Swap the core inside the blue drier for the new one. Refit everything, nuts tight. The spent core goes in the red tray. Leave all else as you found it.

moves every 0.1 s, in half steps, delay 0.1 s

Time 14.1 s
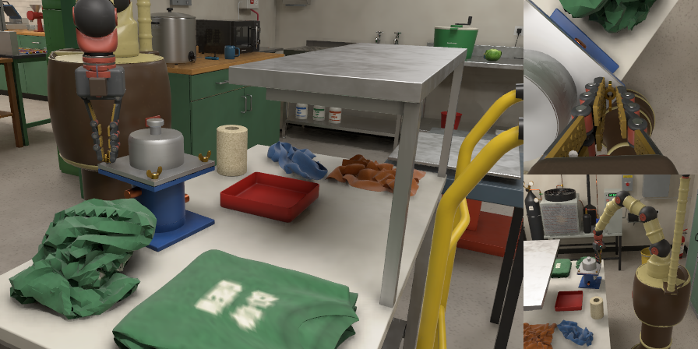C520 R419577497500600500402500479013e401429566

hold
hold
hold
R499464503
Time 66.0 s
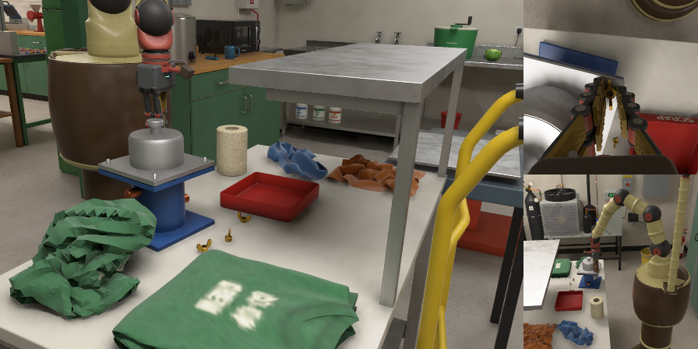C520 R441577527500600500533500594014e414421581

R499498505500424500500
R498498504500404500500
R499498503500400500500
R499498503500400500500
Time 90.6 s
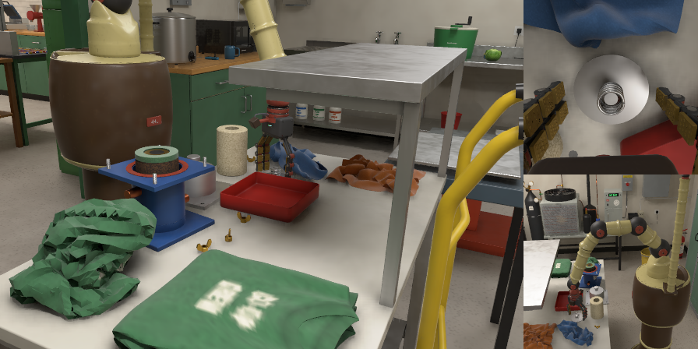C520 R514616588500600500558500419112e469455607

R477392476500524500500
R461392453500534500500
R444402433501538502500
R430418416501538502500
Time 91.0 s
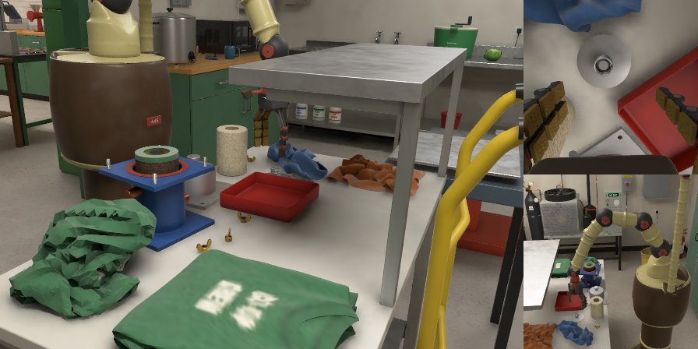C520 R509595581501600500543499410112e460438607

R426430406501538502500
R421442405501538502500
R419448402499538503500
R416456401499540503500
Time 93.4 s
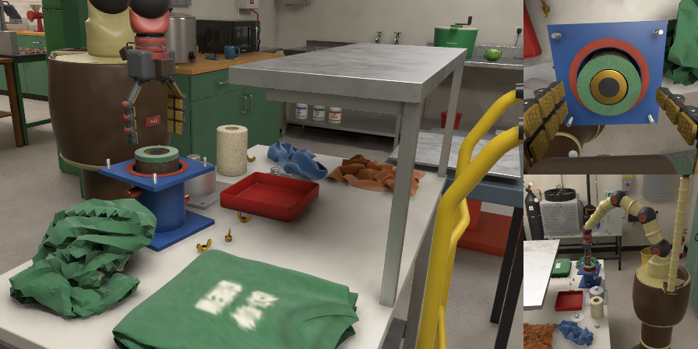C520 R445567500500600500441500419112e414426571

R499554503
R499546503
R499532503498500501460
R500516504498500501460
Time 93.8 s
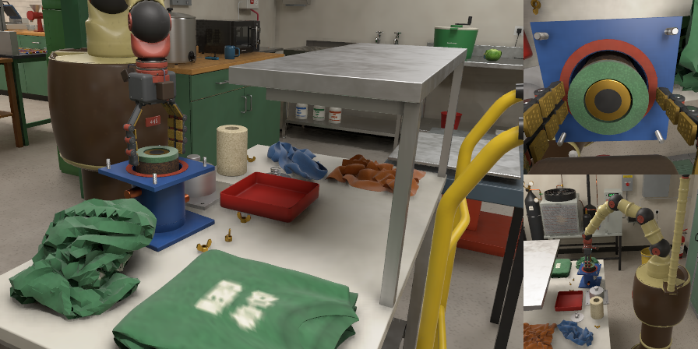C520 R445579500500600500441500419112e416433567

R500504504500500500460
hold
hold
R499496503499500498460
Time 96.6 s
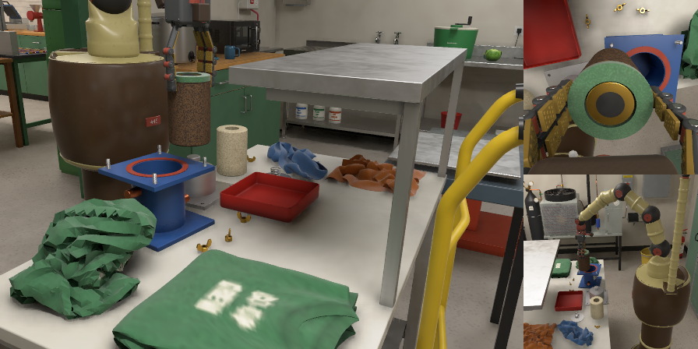C520 R462540513499600500441499419093e418411589

R584528564
R584536564
R583540562
R578548558
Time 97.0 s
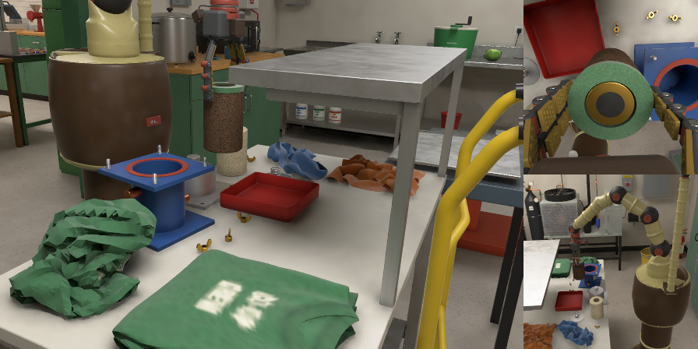C520 R480548526499600500441500419093e428414592

R572558555
R563566549
R551570540
R530562524
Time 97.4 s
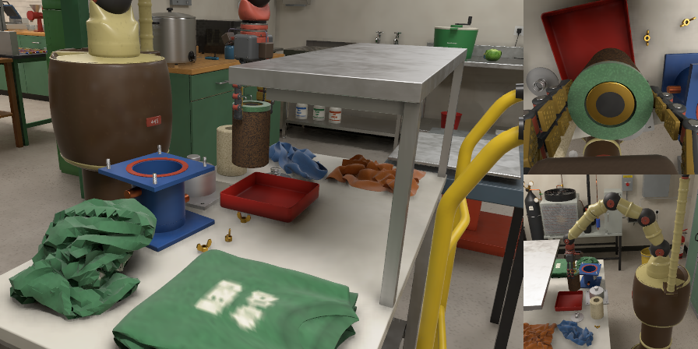C520 R498563540500600500441500419093e439422593

R513544511
R502518503
hold
hold
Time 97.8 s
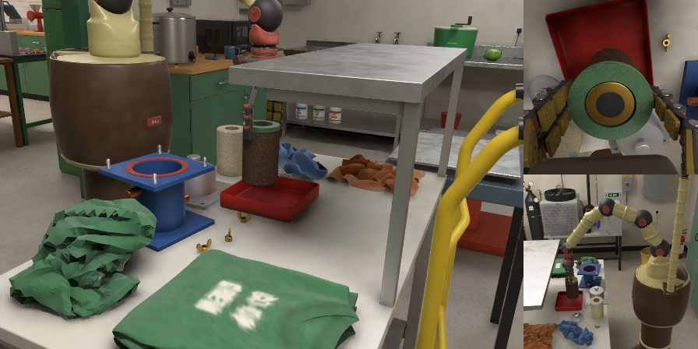C520 R503574543500600500441500419093e445429592

hold
R497510499
R497528499
R497542502
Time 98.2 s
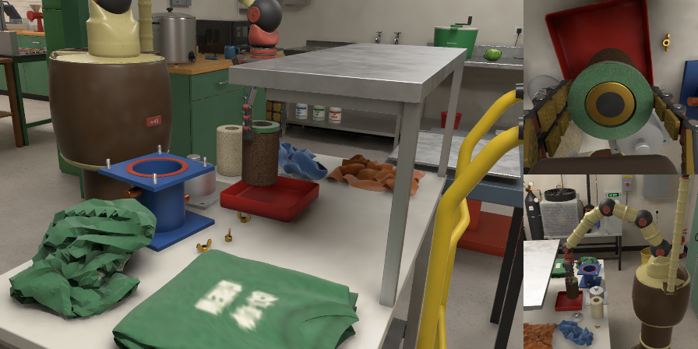C520 R502575543500600500441500419093e446430591

R500540500
R498532501
R497528502500500500513
R497514502
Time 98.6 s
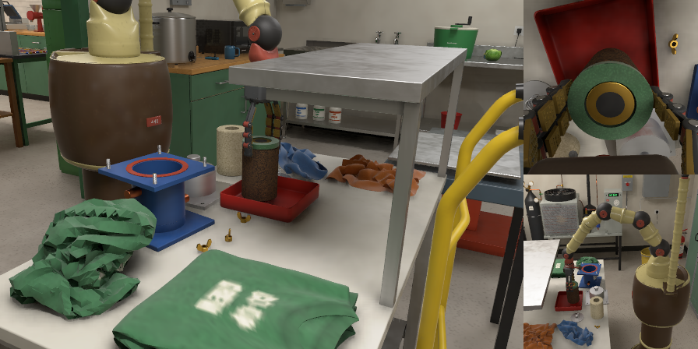C520 R502586543500600500441500419093e449436589

R497502502
hold
hold
hold
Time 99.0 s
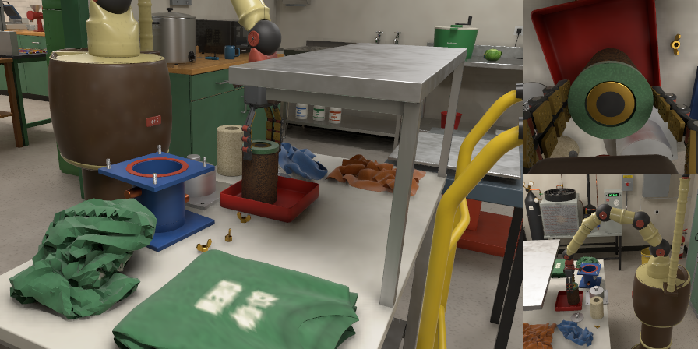C520 R502587543500600500441500419102e449438588

hold
hold
R497498502
hold
hold
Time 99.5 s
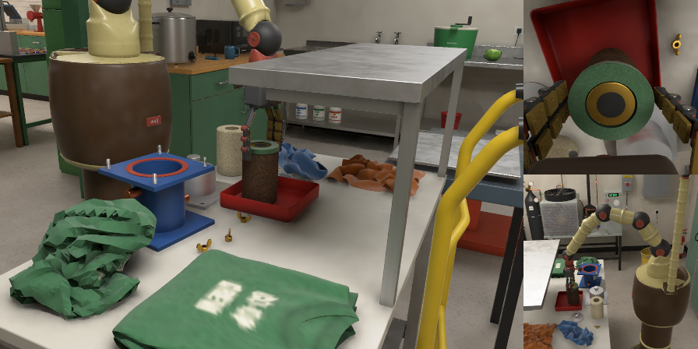C520 R502588543500600500441500419106e450438588

hold
R497484499
R496472498
R496466498
R497472499500500500460
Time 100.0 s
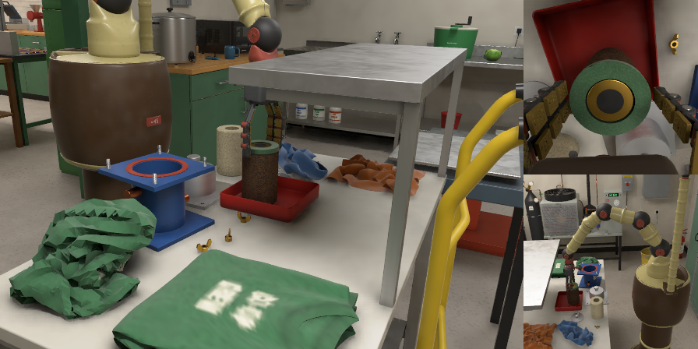C520 R502585543500600500441500419106e449437588

R499484498500500500460
R499494498500500500460
hold
R498496501500500500460
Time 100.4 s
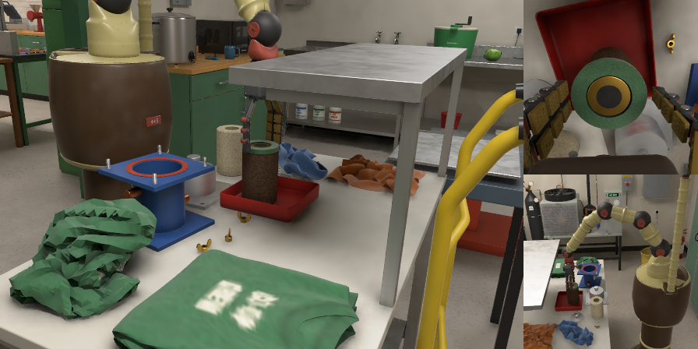C520 R502583543500600500441500419101e448435589

R498496501499500498460
R498496501499500498490
R497496502500500500490
R498496501500500500490
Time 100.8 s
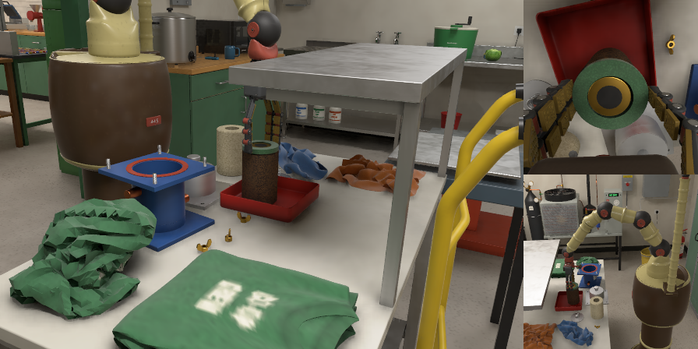C520 R502582543500600500441500419092e448435589

hold
hold
hold
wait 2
R496472500
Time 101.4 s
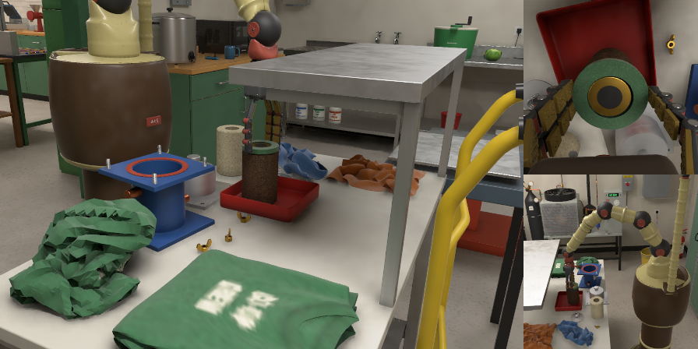C520 R502582543500600500441500419092e448435589

R489446502
R470440508
R442460520
R414488527
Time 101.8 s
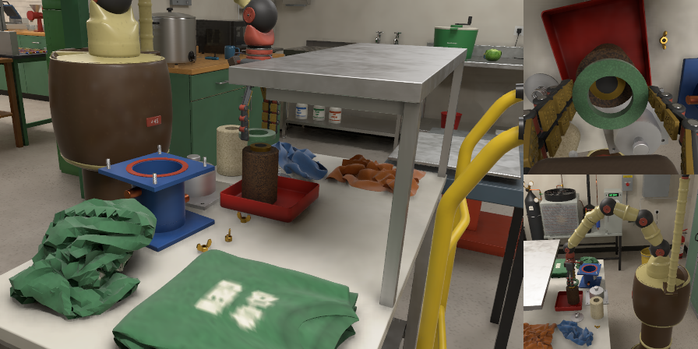C520 R498574544501600500441500419092e444429592

R393512531
R383534534
R386542535
R395544531
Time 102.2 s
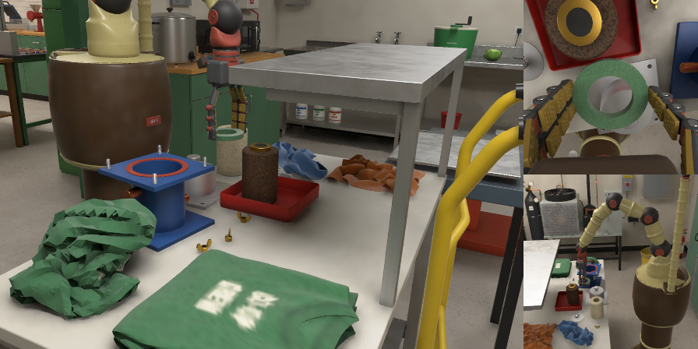C520 R477578550501600500441500419092e434422593

R408542529
R428534524
R450524518
R473512509
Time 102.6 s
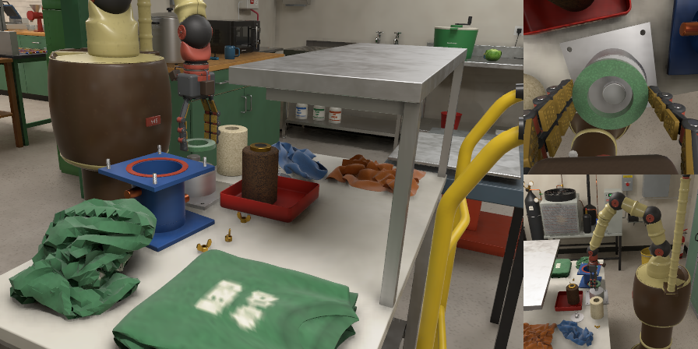C520 R459586555501600500441500419092e429423591

hold
hold
hold
hold
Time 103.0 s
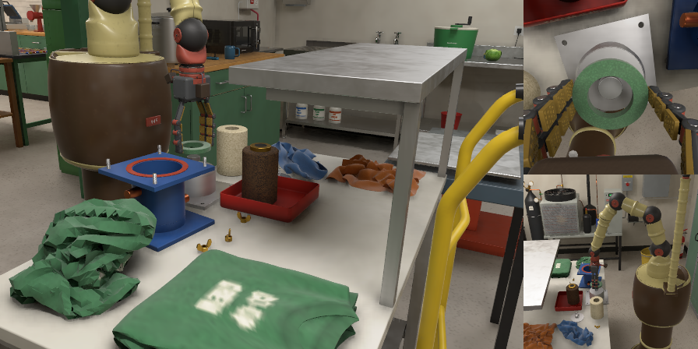C520 R457587556500600500441500419092e428423590

hold
hold
R499496503
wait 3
R497514499
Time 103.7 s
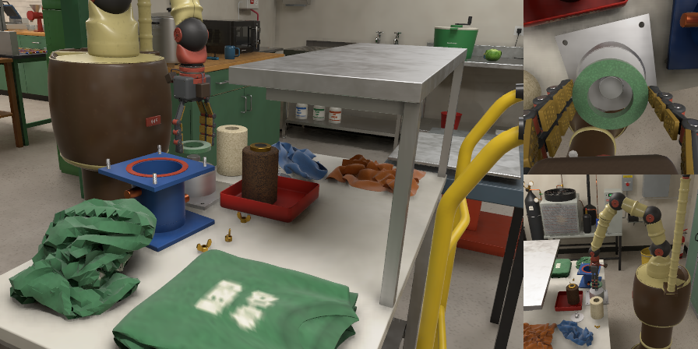C520 R458587556500600500441500419092e428423591

R497530499
R497542499
R500540500
R498536504
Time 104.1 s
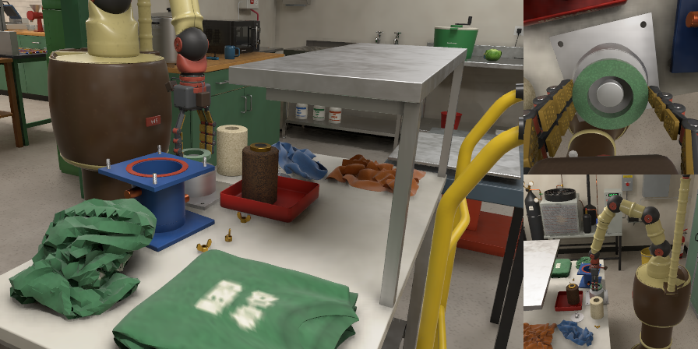C520 R457594555500600500441500419092e430427588

R498528501500500500518
R498516501
hold
R498498501499500498500
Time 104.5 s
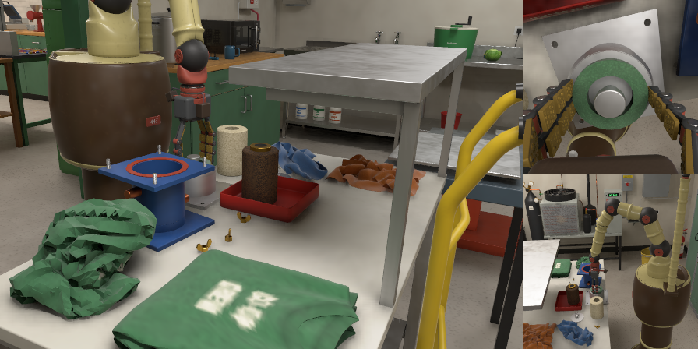C520 R457600555499600500441500419092e432433585

hold
hold
hold
hold
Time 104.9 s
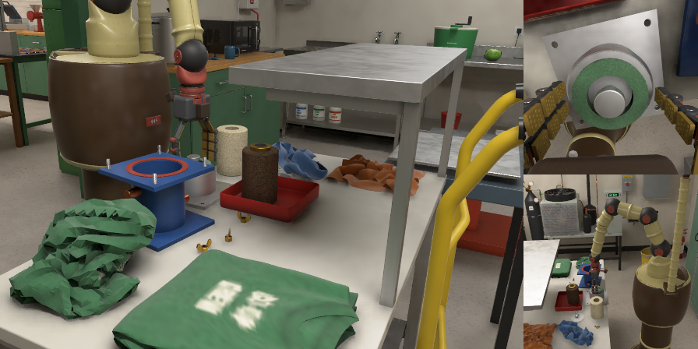C520 R457600555500600500441500419110e432433585

hold
R499466503
R501432502500500500460
R511404498
